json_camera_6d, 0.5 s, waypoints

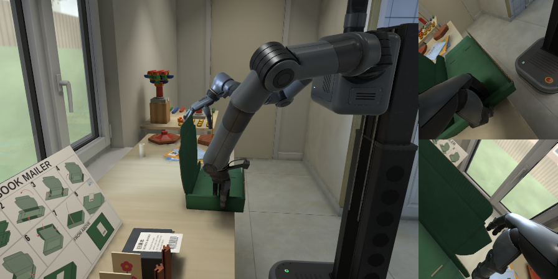R -47 -62 1278, -4 95 30, -99 -1 -13, 85, tips 17 -5 124, 28 97 125, 6 98 125, -17 98 121. L 49 230 1015, -6 100 -2, -10 -2 -99, 6, tips 17 -39 120, 25 -61 123, 6 -62 124, -14 -62 119. Base. Camera 1242, 1 -96 -29
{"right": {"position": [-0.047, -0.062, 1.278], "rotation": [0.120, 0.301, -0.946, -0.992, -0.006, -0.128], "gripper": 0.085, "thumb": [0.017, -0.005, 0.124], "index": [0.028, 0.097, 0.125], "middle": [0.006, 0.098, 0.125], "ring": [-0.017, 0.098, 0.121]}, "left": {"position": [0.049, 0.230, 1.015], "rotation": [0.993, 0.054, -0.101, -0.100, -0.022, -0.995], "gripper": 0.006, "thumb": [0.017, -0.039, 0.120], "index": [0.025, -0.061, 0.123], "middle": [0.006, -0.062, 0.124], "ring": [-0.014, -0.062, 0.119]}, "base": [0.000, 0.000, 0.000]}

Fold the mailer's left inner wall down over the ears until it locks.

{"right": {"position": [-0.040, 0.009, 1.332], "rotation": [0.001, 0.287, -0.958, -0.963, 0.259, 0.076], "gripper": 0.086, "thumb": [0.017, -0.004, 0.124], "index": [0.028, 0.096, 0.124], "middle": [0.006, 0.097, 0.125], "ring": [-0.017, 0.097, 0.121]}, "left": {"position": [0.049, 0.234, 1.013], "rotation": [0.993, 0.053, -0.102, -0.101, -0.027, -0.995], "gripper": 0.000, "thumb": [0.021, -0.064, 0.109], "index": [0.023, -0.042, 0.116], "middle": [0.006, -0.052, 0.120], "ring": [-0.014, -0.061, 0.119]}, "base": [0.000, 0.000, 0.001]}
